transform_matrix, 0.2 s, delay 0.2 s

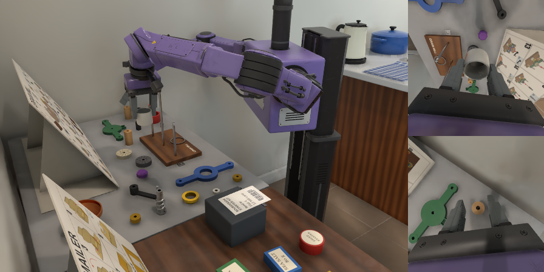R 618 -343 93, 57 -23 -79, -37 -93 0, 45. L 527 170 229, 6 -20 -98, 97 25 1, 47. Base. Camera 489 1142 613, -13 -89 -44, -99 16 -2
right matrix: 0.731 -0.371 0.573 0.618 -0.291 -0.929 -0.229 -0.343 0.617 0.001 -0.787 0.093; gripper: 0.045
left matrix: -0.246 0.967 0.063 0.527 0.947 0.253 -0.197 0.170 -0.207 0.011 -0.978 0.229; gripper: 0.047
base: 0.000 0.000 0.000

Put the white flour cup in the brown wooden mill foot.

right matrix: 0.731 -0.370 0.573 0.618 -0.291 -0.929 -0.229 -0.343 0.617 0.000 -0.787 0.093
left matrix: -0.277 0.959 0.064 0.460 0.937 0.285 -0.203 0.072 -0.213 0.004 -0.977 0.229; gripper: 0.037
